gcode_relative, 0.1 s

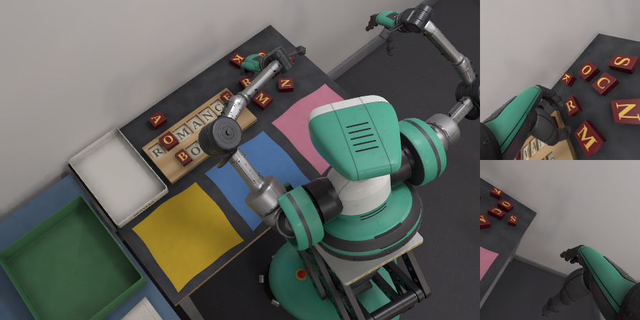R 495 -348 179, 0 0 -100, 100 0 0, 96, tips 15 -12 123, 21 106 124, 4 106 125, -13 107 122, -28 104 102. L 614 51 89, -4 20 -98, -99 -14 1, 41, tips 15 -19 124, 24 -75 125, 7 -75 125, -10 -40 66, -22 -39 60. Base. Camera -265 517 1520, 40 -18 -90, -47 -88 -4

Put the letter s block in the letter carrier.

T2 G91 G1 X3.3 Y-7.8 Z-0.1 A-0.1 B0.2 C-3.4 S41.1
